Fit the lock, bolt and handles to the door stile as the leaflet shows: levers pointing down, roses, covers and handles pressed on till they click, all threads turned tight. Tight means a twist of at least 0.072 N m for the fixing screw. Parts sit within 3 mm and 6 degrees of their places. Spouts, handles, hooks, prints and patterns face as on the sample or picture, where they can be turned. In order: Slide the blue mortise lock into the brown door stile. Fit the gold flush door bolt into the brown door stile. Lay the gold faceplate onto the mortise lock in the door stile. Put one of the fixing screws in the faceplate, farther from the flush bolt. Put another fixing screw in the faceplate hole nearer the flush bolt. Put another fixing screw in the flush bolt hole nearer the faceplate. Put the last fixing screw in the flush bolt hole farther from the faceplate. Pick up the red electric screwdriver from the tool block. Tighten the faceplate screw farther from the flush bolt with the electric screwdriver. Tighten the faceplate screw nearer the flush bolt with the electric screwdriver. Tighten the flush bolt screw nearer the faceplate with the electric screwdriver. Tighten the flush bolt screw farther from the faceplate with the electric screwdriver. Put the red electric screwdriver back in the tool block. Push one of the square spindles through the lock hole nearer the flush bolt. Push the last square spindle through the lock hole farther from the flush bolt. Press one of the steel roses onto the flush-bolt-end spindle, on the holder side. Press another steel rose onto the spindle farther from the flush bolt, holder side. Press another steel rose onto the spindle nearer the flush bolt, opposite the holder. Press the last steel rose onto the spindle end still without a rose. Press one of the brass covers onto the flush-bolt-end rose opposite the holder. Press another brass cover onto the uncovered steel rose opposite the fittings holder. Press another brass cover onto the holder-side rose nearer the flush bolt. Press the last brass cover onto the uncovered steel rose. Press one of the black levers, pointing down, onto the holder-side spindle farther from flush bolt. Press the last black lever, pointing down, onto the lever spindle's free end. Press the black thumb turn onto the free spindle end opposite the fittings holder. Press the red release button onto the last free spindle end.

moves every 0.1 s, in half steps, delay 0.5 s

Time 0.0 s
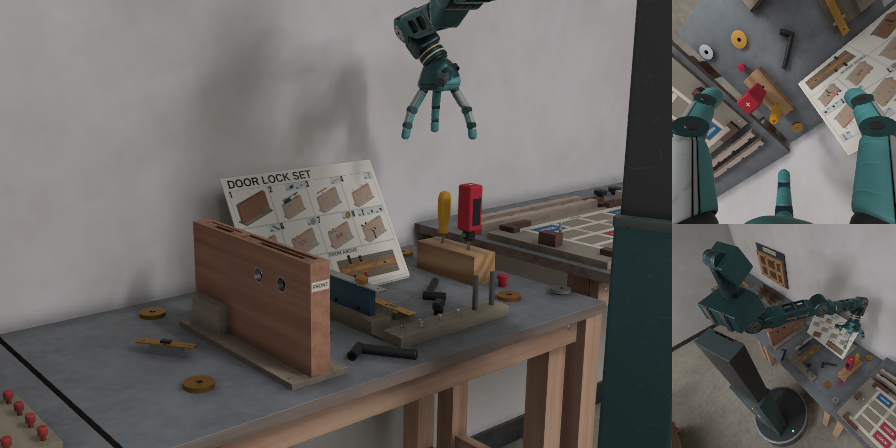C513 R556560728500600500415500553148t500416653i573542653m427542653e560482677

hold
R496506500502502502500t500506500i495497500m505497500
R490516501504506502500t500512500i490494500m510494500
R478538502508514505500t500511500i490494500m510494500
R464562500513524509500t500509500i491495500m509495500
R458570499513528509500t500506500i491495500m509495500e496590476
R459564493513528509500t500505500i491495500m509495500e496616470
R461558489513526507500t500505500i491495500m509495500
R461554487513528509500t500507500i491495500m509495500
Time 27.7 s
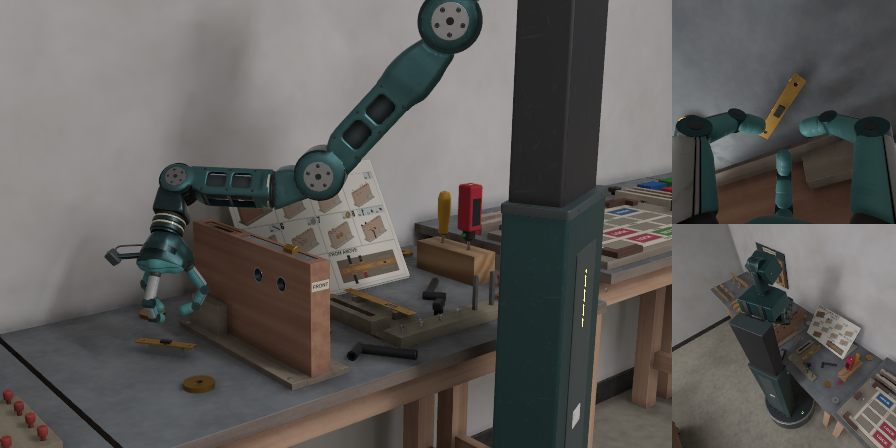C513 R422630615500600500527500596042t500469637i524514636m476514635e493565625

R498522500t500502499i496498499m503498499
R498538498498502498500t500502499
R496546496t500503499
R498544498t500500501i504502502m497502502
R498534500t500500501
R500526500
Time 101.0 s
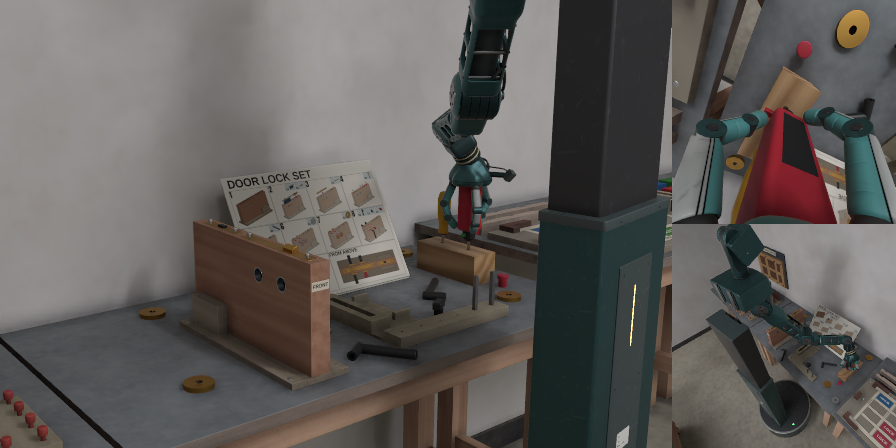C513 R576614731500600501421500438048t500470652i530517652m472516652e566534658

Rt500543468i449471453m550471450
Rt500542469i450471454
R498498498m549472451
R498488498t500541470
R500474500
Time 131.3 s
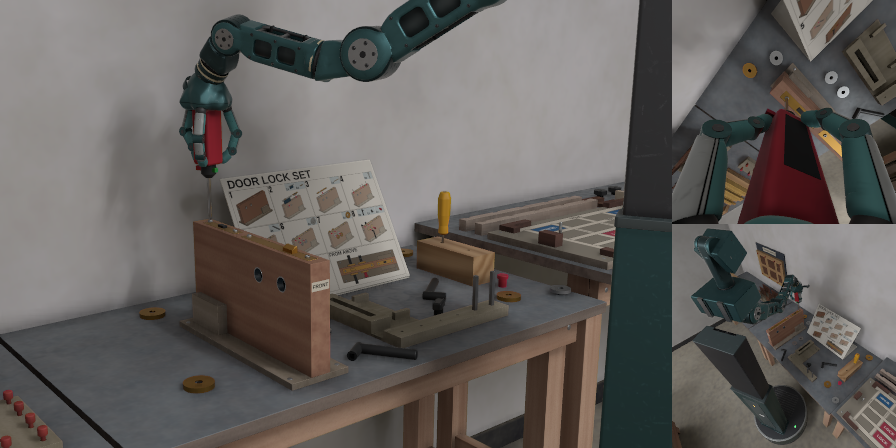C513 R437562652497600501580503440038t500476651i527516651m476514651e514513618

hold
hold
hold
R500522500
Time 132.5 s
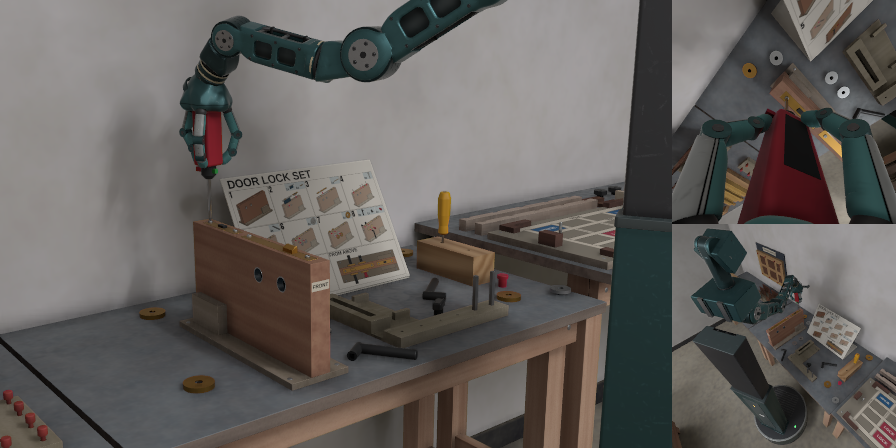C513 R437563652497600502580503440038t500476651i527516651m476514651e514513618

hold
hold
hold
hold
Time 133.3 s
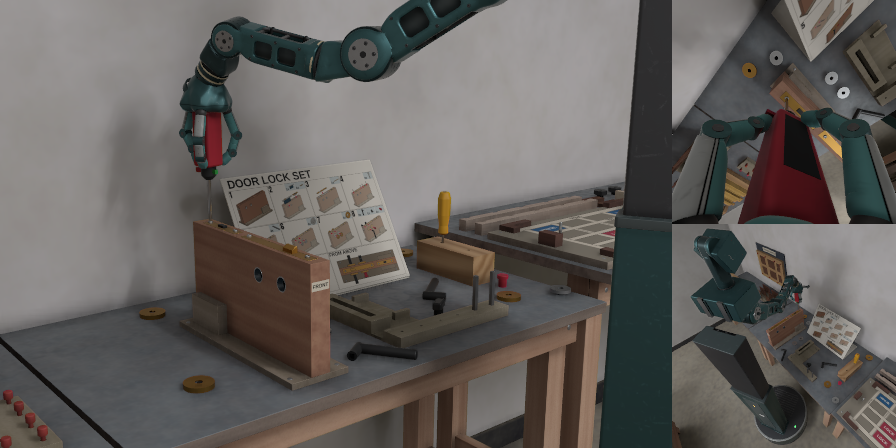C513 R437563652497600501581503441038t500477651i527516651m476514651e514513618

hold
R502522500
hold
hold
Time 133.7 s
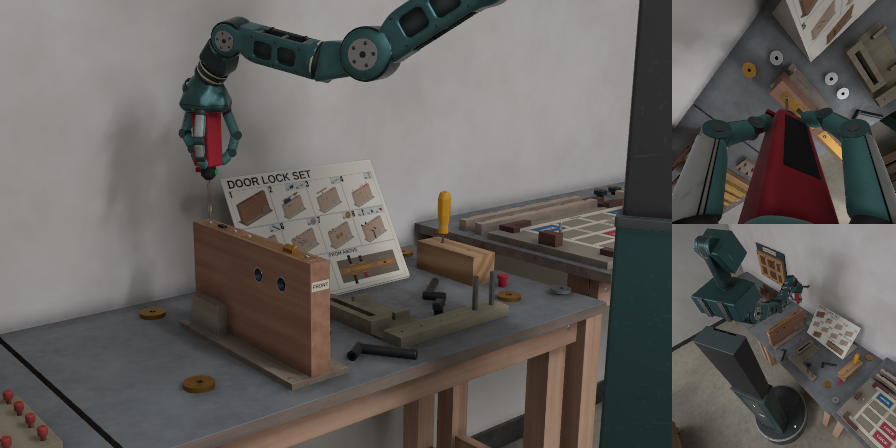C513 R437563652497600501581503442038t500477650i527516651m476514651e514513618

R502516500
R500512500500502498500
R500506500500500498500
R502498500
R502490502500500500500
R502482502
R502472500
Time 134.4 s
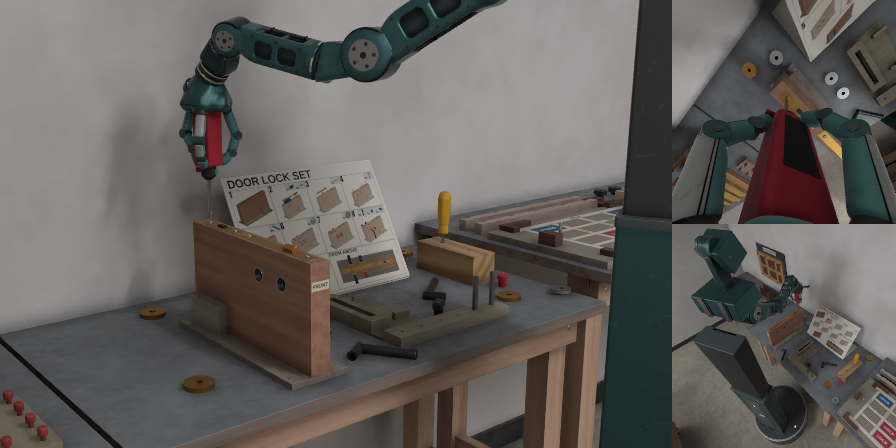C513 R437563652497600501581503441038t500476651i527516651m476514651e514513618

R502460500
R504464498
R502476498
R500488500
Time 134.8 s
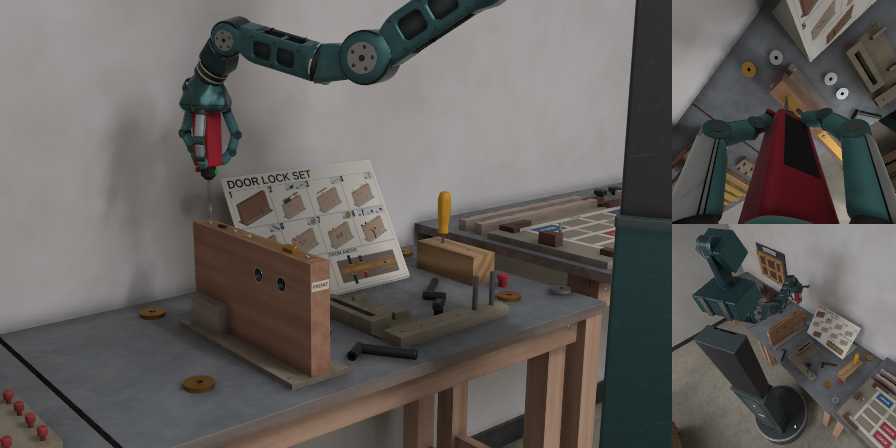C513 R437563652498600501582503443038t500476651i527516651m476514651e514514618

hold
hold
hold
hold
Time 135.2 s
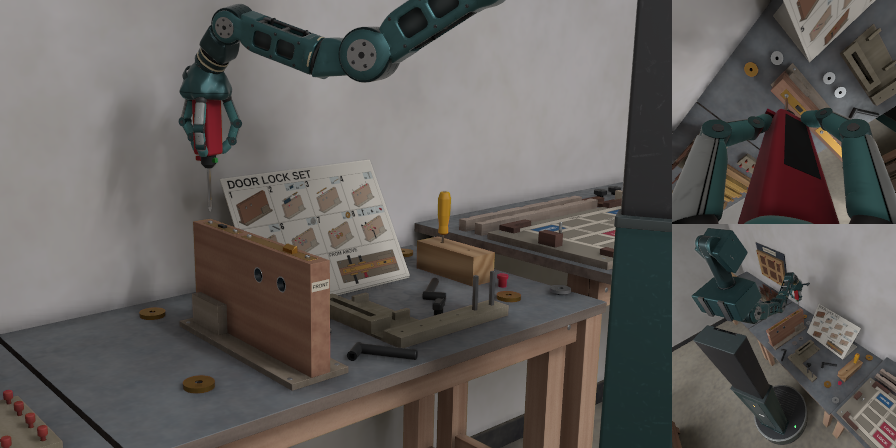C513 R437557652497600501581503442038t500476651i527516651m476514651e514513618

hold
R510494505500504498500
R523494514498510496500
R544498531498518496500
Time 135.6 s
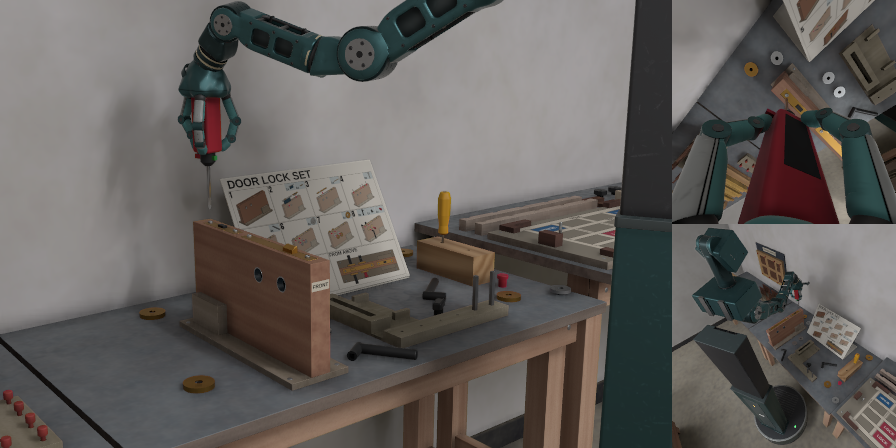C513 R437557653498600501581503442038t500476651i527516651m476514651e513513618

R565504548498524494500
R582508560496530494500
R591512566496532494500
R595514566496534494500
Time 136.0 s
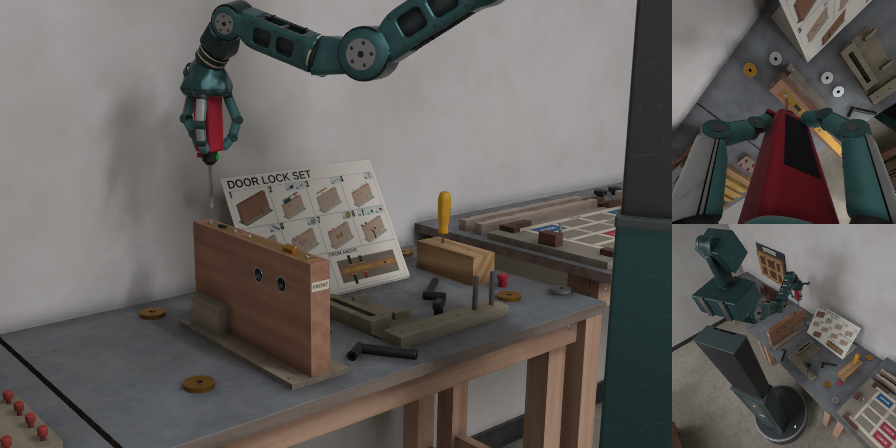C513 R438556653498600501580502441038t500476651i527516651m476514651e514513618

R597514565496536494500
R599512563498536496500
R598512561498536498500
R600510559500536498500
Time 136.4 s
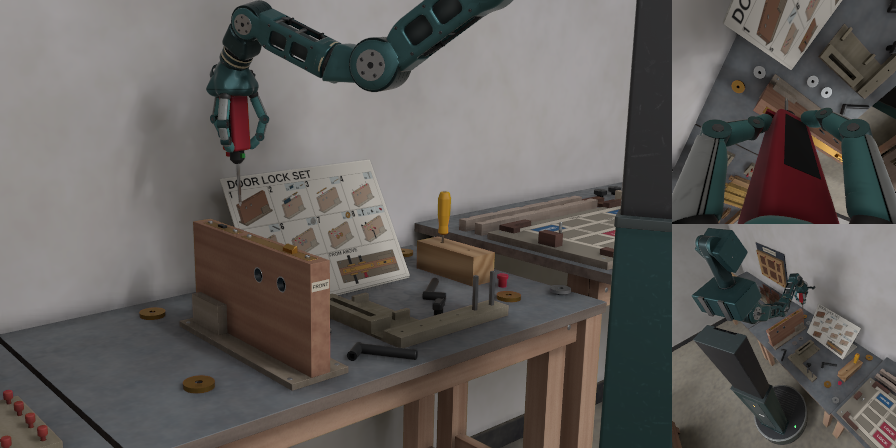C513 R452557663502600499568498427038t500476651i527516651m476514651e519517622

R602508559500538500500
R604508557502538500500
R602508555502536500500
R593506546502532500500
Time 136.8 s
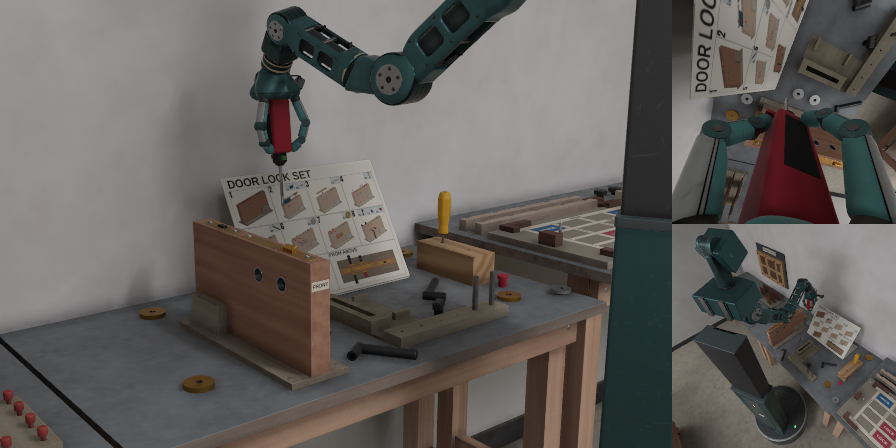C513 R472561676503600495548494412038t500476651i527516651m476514651e528524627

R583504540502530502500
R560504528502522500500
R539502517502514500500
R517500507
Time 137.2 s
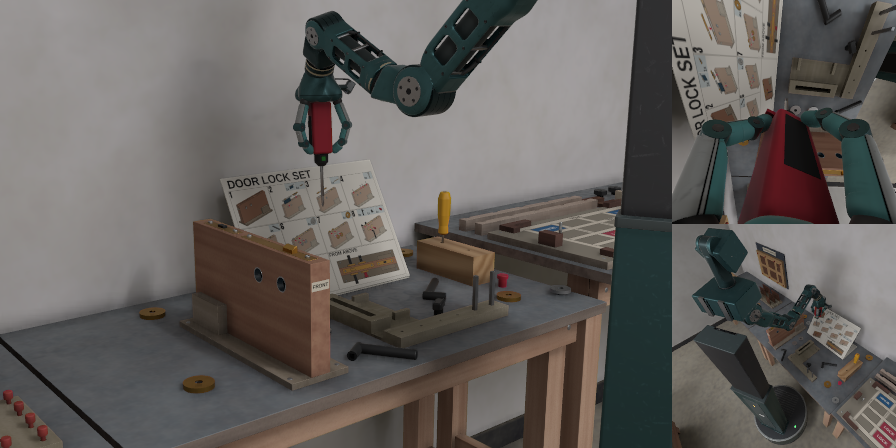C513 R493563688502600495523495403038t500476651i527516651m476514651e539529631

hold
hold
hold
hold
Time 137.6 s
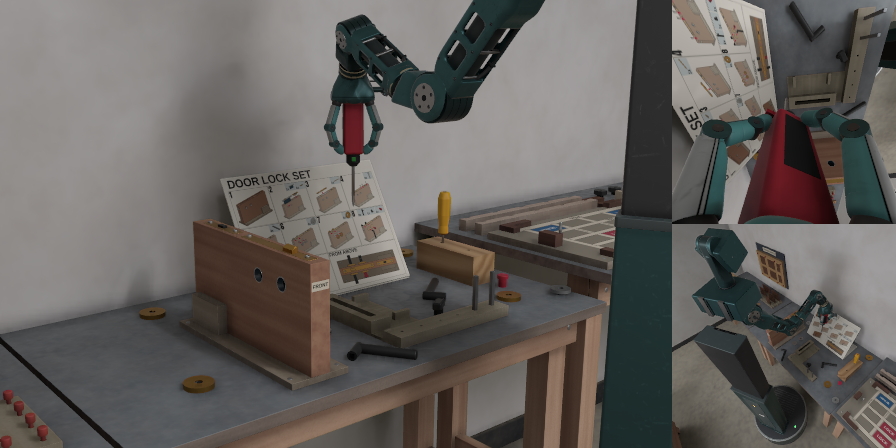C513 R508564696500600496504496400038t500476651i527516651m476514651e547532633

R500502500
R500514500e500516500
R500530500e500534500
R502544498e500546500
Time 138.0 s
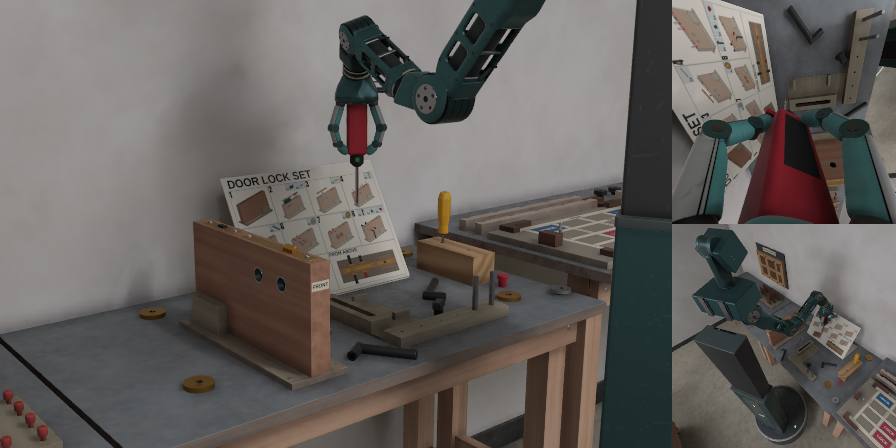C513 R510564697500600496503496400038t500476651i527516651m476514651e548533633

R500552500e502548498
R500552500e502546498
R500546500e500544500
R500538500e500544500
